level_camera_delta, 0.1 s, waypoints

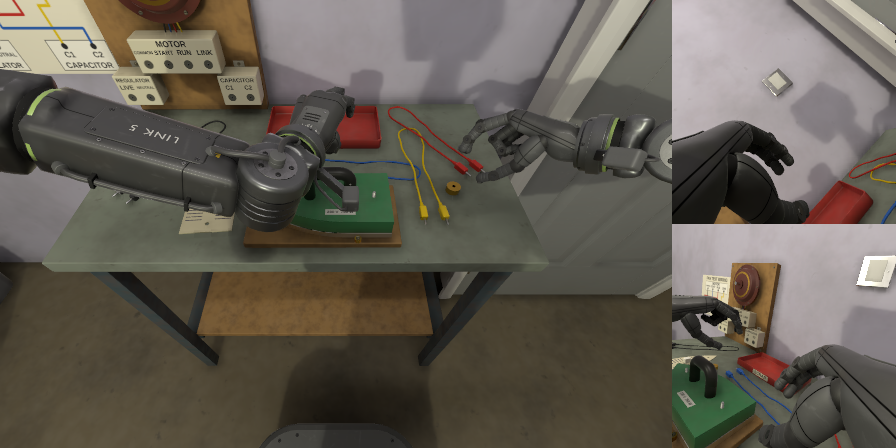R 196 294 340, -63 77 7, -33 -34 88, 36, tips 12 15 105, 20 64 106, 6 63 106, -8 33 55, -18 33 50. L 6 284 403, 22 70 68, -24 71 -66, 35, tips 13 -15 104, 20 -63 106, 5 -63 105, -9 -34 55, -18 -33 50. Base. Head 0 52. Camera 453, 0 79 61, 100 0 0

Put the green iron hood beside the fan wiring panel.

R500507499500500500501t500500500i500499500m500501500r500500500l500500500 L507497497503501500501t499500500i500499500r500500499l500500500 B500500500 E499499
